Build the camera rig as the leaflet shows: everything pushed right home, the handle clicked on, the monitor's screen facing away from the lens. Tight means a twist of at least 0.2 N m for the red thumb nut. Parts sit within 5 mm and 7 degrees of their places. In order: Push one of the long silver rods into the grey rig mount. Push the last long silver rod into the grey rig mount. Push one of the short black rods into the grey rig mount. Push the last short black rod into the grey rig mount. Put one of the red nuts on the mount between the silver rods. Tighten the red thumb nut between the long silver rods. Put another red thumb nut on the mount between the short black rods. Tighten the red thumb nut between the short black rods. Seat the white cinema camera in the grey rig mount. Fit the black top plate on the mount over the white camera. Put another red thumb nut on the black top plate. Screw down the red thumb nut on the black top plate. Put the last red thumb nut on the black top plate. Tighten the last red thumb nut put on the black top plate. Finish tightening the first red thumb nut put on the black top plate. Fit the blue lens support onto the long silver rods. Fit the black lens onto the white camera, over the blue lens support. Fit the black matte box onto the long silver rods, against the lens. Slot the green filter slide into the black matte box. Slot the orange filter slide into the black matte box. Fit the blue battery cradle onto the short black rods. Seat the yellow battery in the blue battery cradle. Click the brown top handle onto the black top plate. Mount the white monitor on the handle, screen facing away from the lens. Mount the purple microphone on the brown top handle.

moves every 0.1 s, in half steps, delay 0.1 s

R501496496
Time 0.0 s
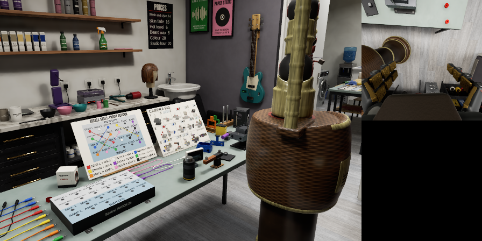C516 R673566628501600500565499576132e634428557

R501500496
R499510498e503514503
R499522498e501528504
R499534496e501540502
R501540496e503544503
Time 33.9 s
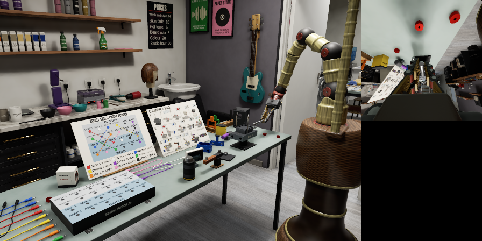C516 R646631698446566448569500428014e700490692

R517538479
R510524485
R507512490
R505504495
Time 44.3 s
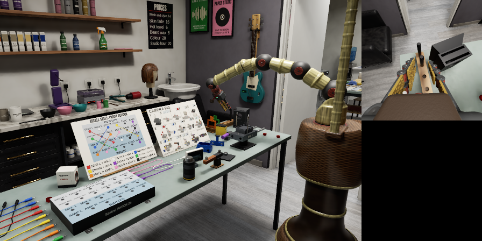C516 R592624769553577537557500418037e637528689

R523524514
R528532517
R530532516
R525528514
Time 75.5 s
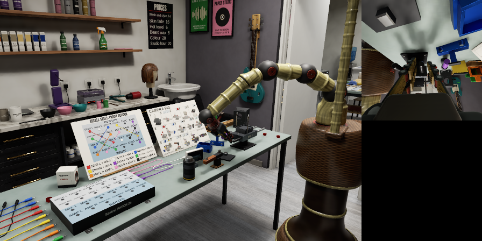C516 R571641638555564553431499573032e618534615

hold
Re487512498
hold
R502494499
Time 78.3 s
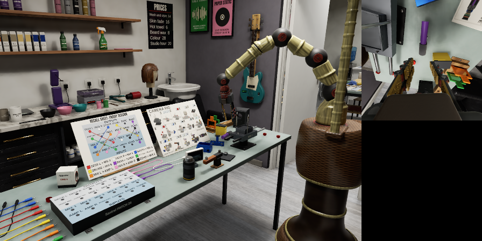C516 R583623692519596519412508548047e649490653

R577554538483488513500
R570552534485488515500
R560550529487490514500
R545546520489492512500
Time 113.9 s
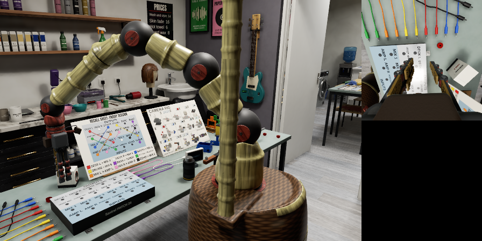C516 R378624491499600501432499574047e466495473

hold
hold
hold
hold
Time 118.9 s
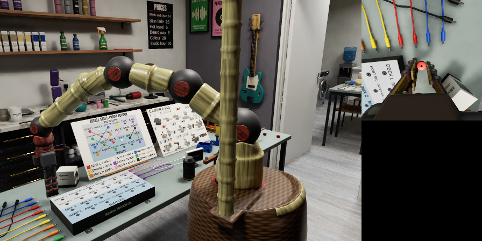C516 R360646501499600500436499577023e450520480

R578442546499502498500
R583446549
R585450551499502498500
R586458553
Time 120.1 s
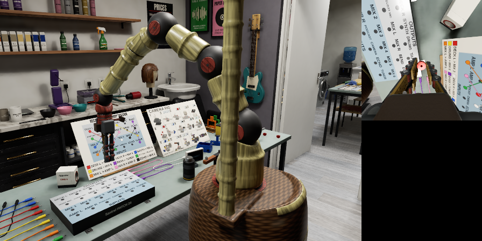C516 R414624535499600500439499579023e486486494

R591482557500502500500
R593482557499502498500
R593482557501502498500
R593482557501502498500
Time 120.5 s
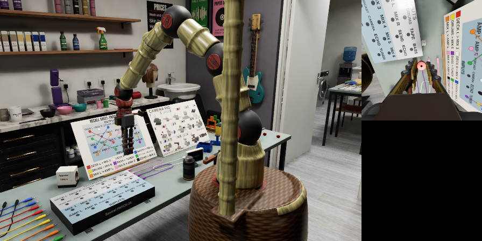C516 R437620550498600499440500580023e500480499

R591482557
R591482557500502500500
R591482557500504500500
R591482557
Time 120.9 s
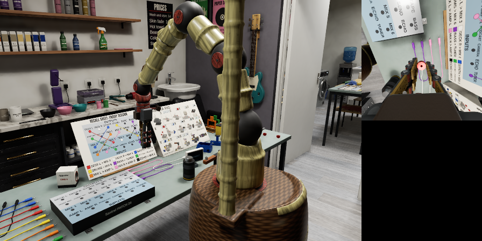C516 R457617562498600499442499581023e511477502

R591482555501502498500
R591482555501502498500
R591480557
R589480558501502498500
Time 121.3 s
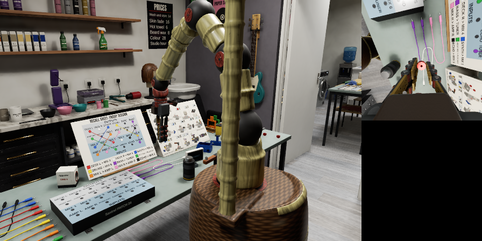C516 R474614573498600499443500582023e518475505

R589480556
R591482555502502499500
R591482555502502499500
R591482555
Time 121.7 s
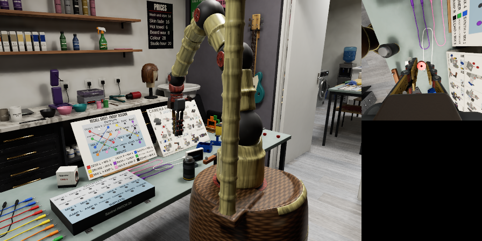C516 R494610586499600500444499583023e526475509

R589482556499502498500
R588482554499504498500
R589480556
R589480556
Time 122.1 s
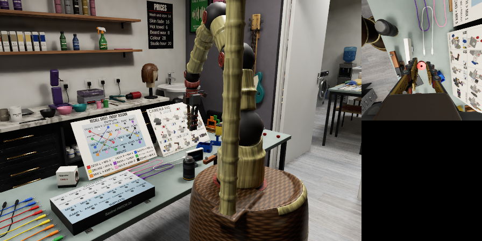C516 R514607598499600499446500584023e534476515

R590482553502502499500
R590482553
R588480554501502498500
R588480554501502498500
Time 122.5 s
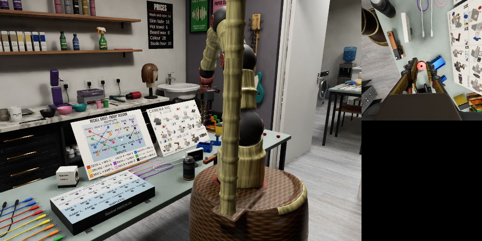C516 R534604611498600499447500585023e542479521

R588482554
R590480553502502499500
R590480553
R590478553502502499500
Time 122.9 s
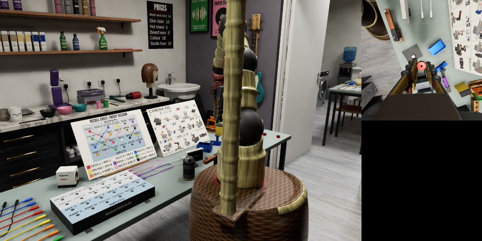C516 R553600624499600499448500585023e551484529

R588478552
R588476552501502498500
R585480551501504498500
R573496544
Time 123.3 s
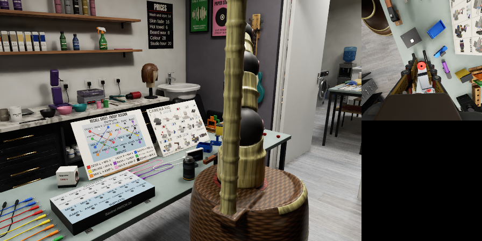C516 R573596636499600499449500586023e560492537

R560516535
R541544521
R522564512502502499500
R509574504
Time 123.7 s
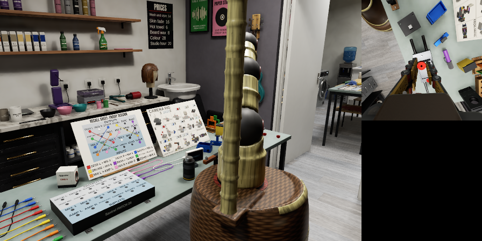C516 R586600645499600499450500587023e566502545

R502574499
R501562496
R501546496
R501526496
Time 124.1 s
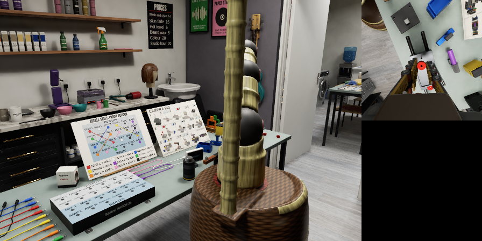C516 R588617645499600500451500587023e568509549

R499516496
R499504496
hold
hold
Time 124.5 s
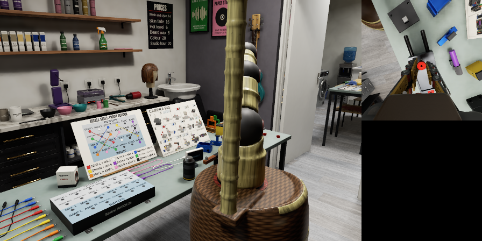C516 R588622645499600500451500587023e568511549

hold
hold
R499496496
R498496494
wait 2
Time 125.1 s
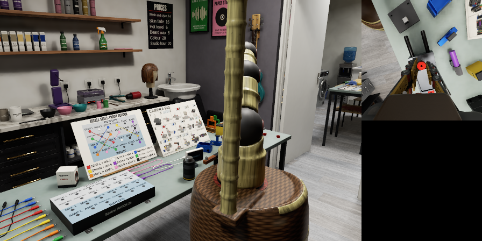C516 R587622645499600500451500587023e568511549

hold
R499498498
R499502496502500499500
R496506495
R496508495501500498500
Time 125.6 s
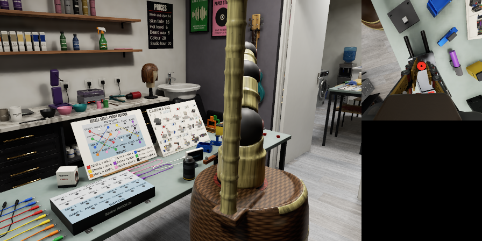C516 R587623645500600501451499587023e567511549

R499506496
R499506496
R499508496
R499508498
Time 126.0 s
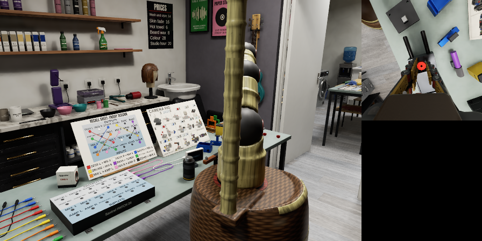C516 R587625645501600501451500587023e567511550

R499506498
R499502498
R501500498
R503498497
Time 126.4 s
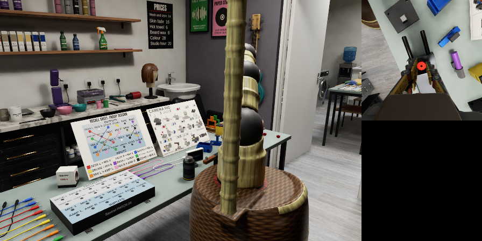C516 R587627645501600501451500587023e567512550

R503498495
R500498494
R498500494
R497498497
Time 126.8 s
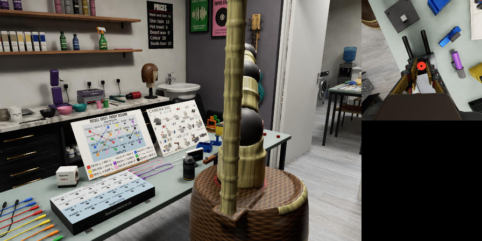C516 R587627645501600501451500587023e567512550

R498498499
R501498498
R501502498
R501506498
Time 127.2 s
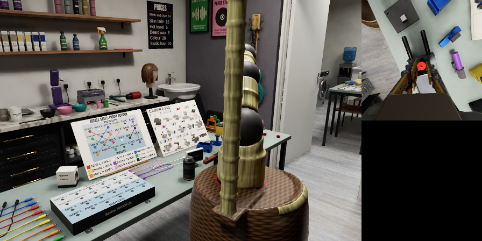C516 R587628645501600501451500587023e567513550

R501504496
hold
hold
R499500498500500500510
R499500498500500500506
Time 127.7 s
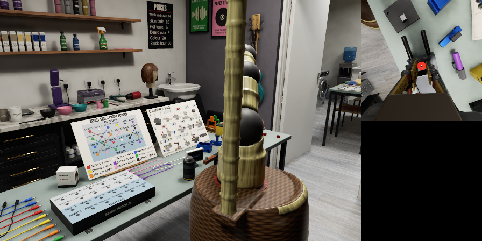C516 R587629645501600501451500587023e567513551

hold
hold
hold
R501494496
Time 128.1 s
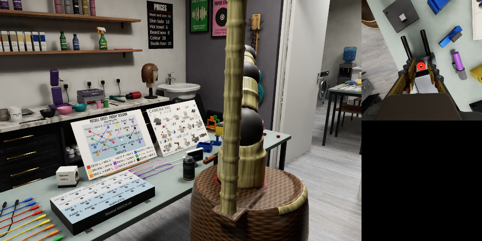C516 R587630645501600500451500587032e567514551

R502494493
R508496491
R513496494
R504496505
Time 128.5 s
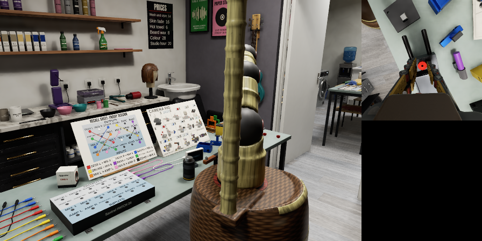C516 R587629644501600501451500587030e568513550

R490496507
R467496493
R457496479
R479496479
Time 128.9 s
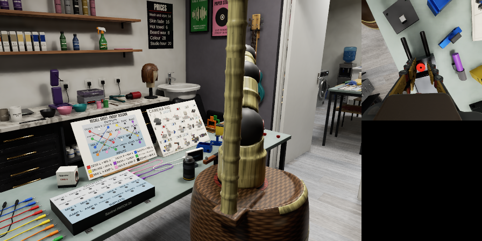C516 R584630644501600500451500587030e567513551

R513494488
R535496500
R534496511
R519498515
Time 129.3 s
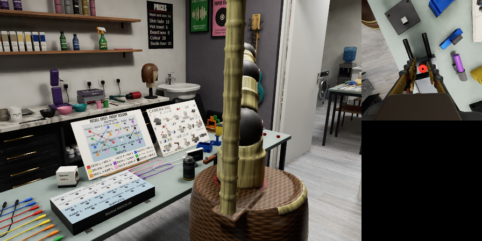C516 R586629643501600501450500587030e567512550

R495496512
R465494493
R454494478
R479494477
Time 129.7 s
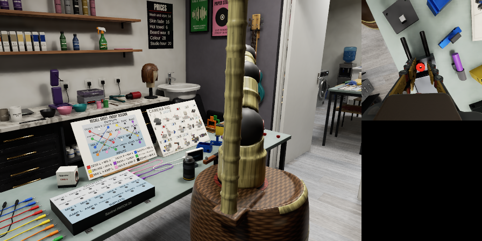C516 R584630644501600500451500587030e567513551

R513494488
R535498500
R534500511
R517498516
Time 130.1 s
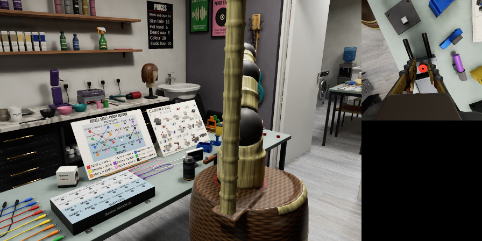C516 R586629644500600501450499587030e567512549

R495498512
R465494493
R456494477
R479494479
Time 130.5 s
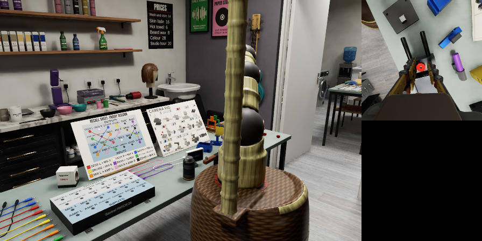C516 R584630644501600500451500587030e567514551

R515494487
R535496500
R534498511
R517498516
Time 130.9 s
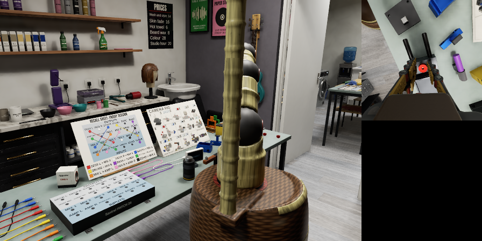C516 R586629643500600501450500587030e567512549

R493498512
R465494493
R456494477
R479494477
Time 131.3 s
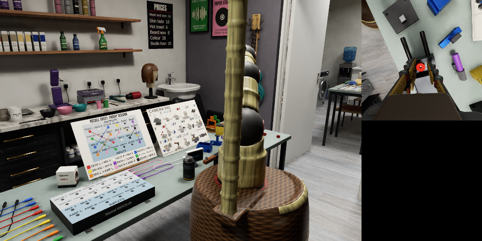C516 R583630643501600500451500587030e565512550

R513494488
R535496500
R534498511
R519498515
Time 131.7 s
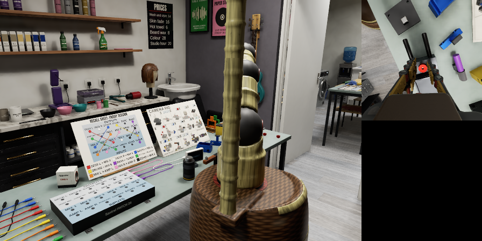C516 R586629644501600501450500587030e567512549

R495496512
R465494493
R454494478
R479494477
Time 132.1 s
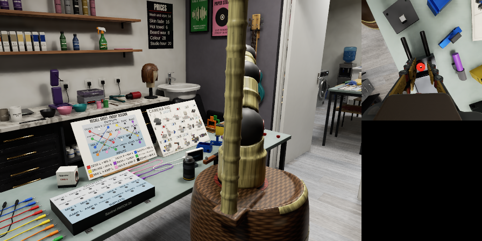C516 R585629644501600500451500587030e567514551

R513496488
R537498500
R534498511
R517498516
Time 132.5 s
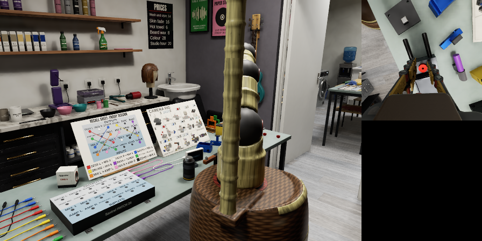C516 R587629644500600501450500587030e568513550

R493496512
R465494493
R456494477
R479494477
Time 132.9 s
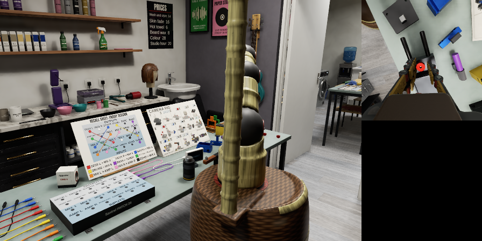C516 R584630644501600500451500587030e567514551

R513494488
R535496500
R534498511
R519498515
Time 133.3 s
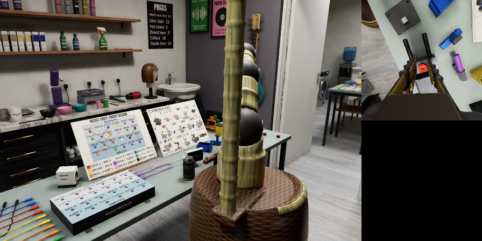C516 R586629644500600501450499587030e567512549

R495498512
R465494493
R454494478
R479494477
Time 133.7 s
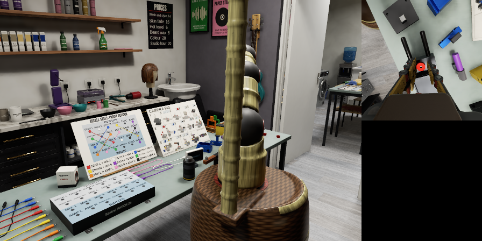C516 R584629644501600500451500587030e567514551

R513494488
R535496500
R534500511
R517498516
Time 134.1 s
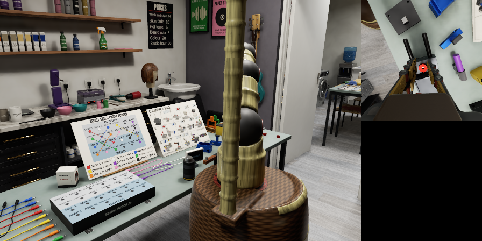C516 R587629644500600501450499587030e568513550

R500498515
R492494509
hold
hold
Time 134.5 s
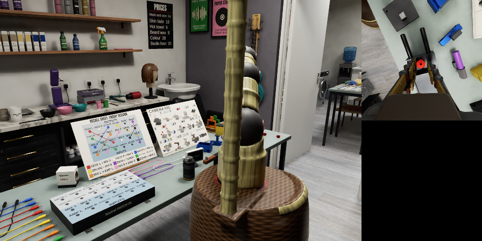C516 R588629646501600500451500587030e568515552

R472494489
R454494476
R474494476
R511494487
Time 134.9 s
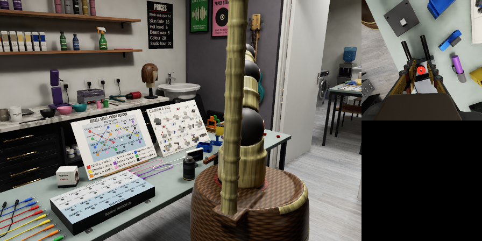C516 R582629643501600500451500587030e565512550

R535496498
R536498510
R519498515
R498496513
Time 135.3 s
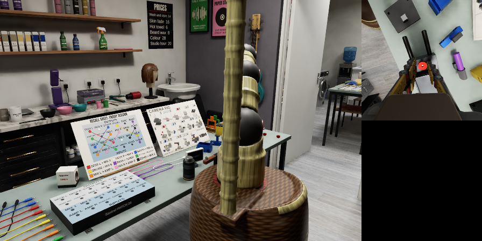C516 R588629645500600501450500587030e568513550

R468494497
R454494478
R476494476
R511494487
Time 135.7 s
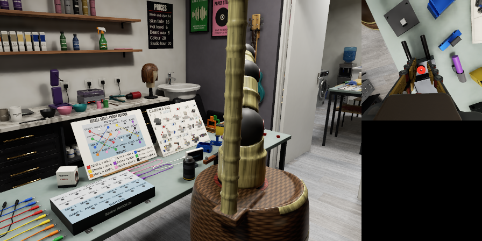C516 R582629643501600500451500587030e565512550

R535498498
R534500511
R519498515
R498496513
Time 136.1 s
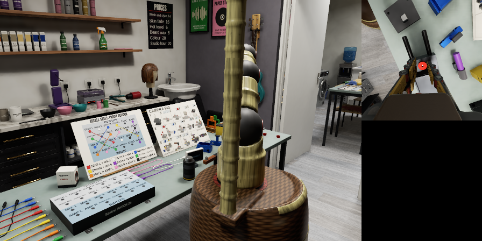C516 R588629645500600500451500587029e568514551

R468494497
R454494478
R474494476
R511494487
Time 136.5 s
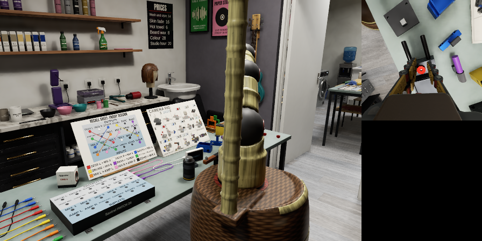C516 R582629643501600500451500587030e565512550

R535498498
R536498510
R521498515
R496496514
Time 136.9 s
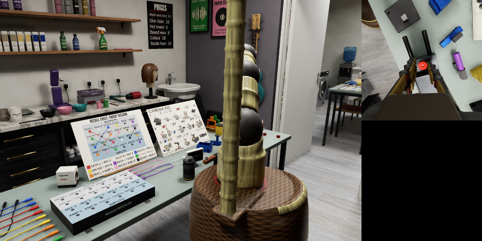C516 R588629645500600501450500587030e568513550

R468494497
R454494478
R476494476
R511494487
